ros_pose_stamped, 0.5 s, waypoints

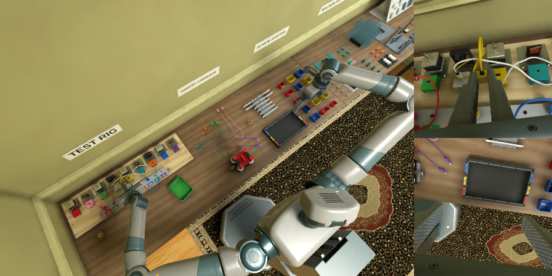R 438 -459 403, 0 0 -100, 0 -100 0, 128. L 724 564 121, 75 16 -65, 11 -99 -12, 16. Base. Camera 245 324 1353, 32 -24 -92, -59 -81 0
right_pose: {position: {x: 0.4378, y: -0.4587, z: 0.4033}, orientation: {x: -1.000, y: -0.001, z: 0.002, w: 0.000}}
right_gripper: {position: 0.1280}
left_pose: {position: {x: 0.7240, y: 0.5644, z: 0.1214}, orientation: {x: -0.907, y: -0.025, z: -0.414, w: 0.075}}
left_gripper: {position: 0.0157}
base: {forward: 0.0000, left: 0.0000, turn_left: 0.000}

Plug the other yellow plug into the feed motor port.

right_pose: {position: {x: 0.4377, y: -0.4595, z: 0.4032}, orientation: {x: -1.000, y: -0.001, z: 0.001, w: 0.000}}
left_pose: {position: {x: 0.7660, y: 0.5509, z: 0.0707}, orientation: {x: -0.885, y: 0.001, z: -0.466, w: -0.001}}
left_gripper: {position: 0.0000}
base: {forward: 0.0000, left: 0.0009, turn_left: 0.001}
